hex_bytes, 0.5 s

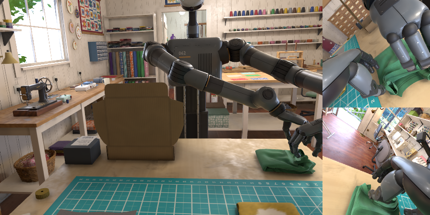R 529 389 929, 15 99 -6, 90 -16 -41, 30, tips 17 23 124, 26 70 125, 6 70 124, -15 70 121. L 495 387 815, -5 100 2, 97 5 -23, 45, tips 17 -16 124, 26 -78 125, 6 -78 125, -15 -78 121. Base. Camera 470, -1 24 97, 100 4 0

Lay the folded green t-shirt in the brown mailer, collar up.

8068427507F17F07F4B048008008008008008008008008008008008007FC81C7407FF7FE7E5871800800800800800800800800800800800800800800800
